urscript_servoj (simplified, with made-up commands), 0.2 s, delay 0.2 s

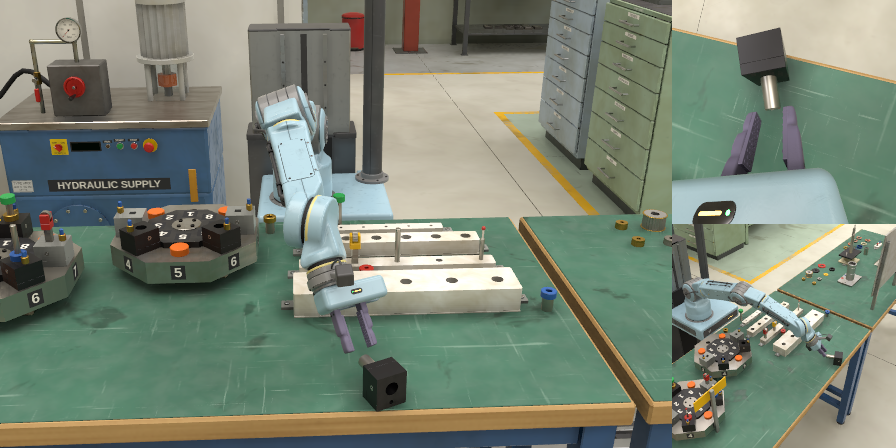R joints 6 65 21 48 -10 36 141, 871 65 56, 60 27 -76, 44 -90 2, 27. Torso joints 481. Base. Camera 1800 0 655, -92 4 -40, 5 100 0
servoj([0.1108, 1.1383, 0.3616, 0.8370, -0.1784, 0.6261, 2.4657])
rq_move(159)
set_torso([0.481])
set_base([0.000, 0.000, 0.0000])

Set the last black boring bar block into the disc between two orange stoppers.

servoj([0.0491, 1.2546, 0.3168, 0.6415, -0.1942, 0.7106, 2.4765])
set_base([0.000, 0.000, 0.0001])
